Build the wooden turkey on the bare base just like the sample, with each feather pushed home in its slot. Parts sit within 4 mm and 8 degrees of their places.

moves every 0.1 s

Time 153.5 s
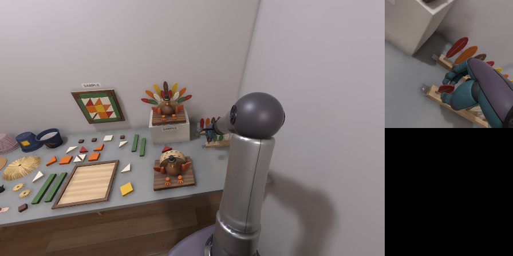C540 R526652404499600507483493598012t515533624i524561625m506560626r490540566l479539560e534543309 E480540

Rt500504500i500495500m500494500
Rt500504500m500495500
Rt500504500i500495500m500494500
Rt500504500i500495500m500495499
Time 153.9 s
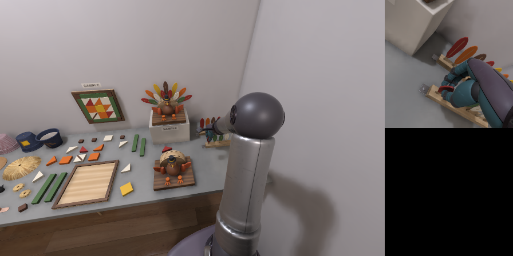C540 R526652404499600507483493598004t515537624i524556625m506555626r490540566l479539560e534543309 E480540

Rt500499500i500495500m500499499
Rt500504498i499499499m500497498
Rt501510496i498497498m500494497r500501498l500500498
Rt502516494i498494497m499492496r500500497l501500497
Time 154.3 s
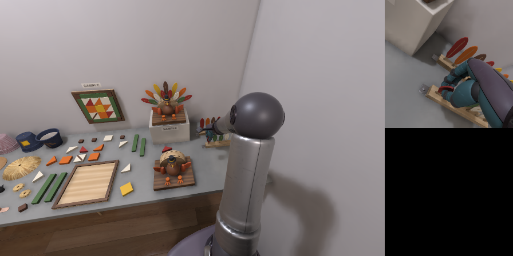C540 R526652404499600507483493598001t515538624i523554625m506553625r490540566l479539559e534543309 E480540

Rt502516494m499492496r500500497
Ri499493497r500500497l501501497
R500495499r500500497
R500490499r500500497l500500498
